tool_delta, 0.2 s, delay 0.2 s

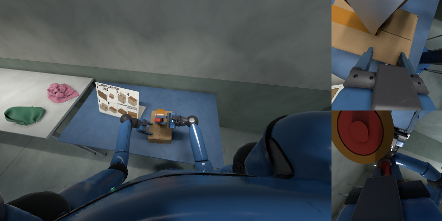R -56 637 357, -96 22 18, -5 49 -87, 26. L -120 808 370, 63 77 5, 8 0 -100, 75. Base. Head -12 56. Camera 931, 0 83 56, 100 0 0

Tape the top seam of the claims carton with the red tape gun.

R504500502499500502474 L497468509500498499501 B473507501
